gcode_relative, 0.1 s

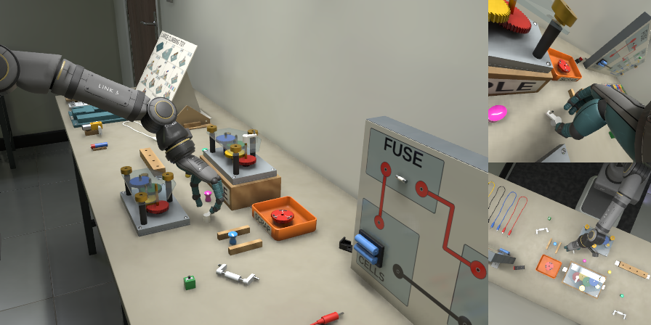R 603 -50 841, 0 0 -100, 57 -82 0, 27, tips 13 19 104, 18 59 105, 3 59 105. Base. Camera 315 -887 1321, 38 84 -40, 91 -41 -1

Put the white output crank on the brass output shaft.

G91 G1 X-0.2 Y-0.2 Z-4.2 A0.2 B-0.4 C0.6 S26.2
